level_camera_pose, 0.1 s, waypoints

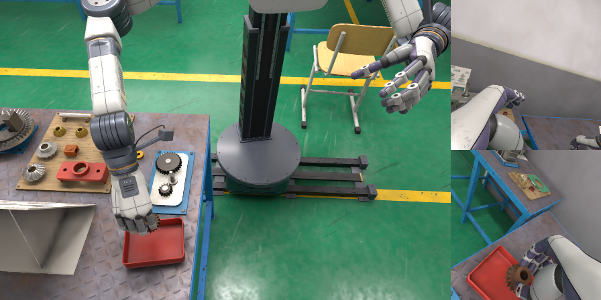R -177 657 325, 1 100 1, 30 0 -95, 24, tips 15 28 124, 22 67 126, 3 67 125, -12 61 121, -28 64 109. L 267 363 446, -87 44 -23, -6 36 93, 96, tips 15 12 123, 21 -106 124, 4 -106 125, -13 -107 122, -28 -104 102. Base. Camera 1547, 0 78 63, 100 0 0
R456664331501600501530500405024t500500500i500500500m500500500r500500500l500500500 L567591362413544477494536593096t500500500i500500500m500500500r500500500l500500500 B500500500

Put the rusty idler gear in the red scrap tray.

R455671328500600500534500406009t502526491i499485495m501492497
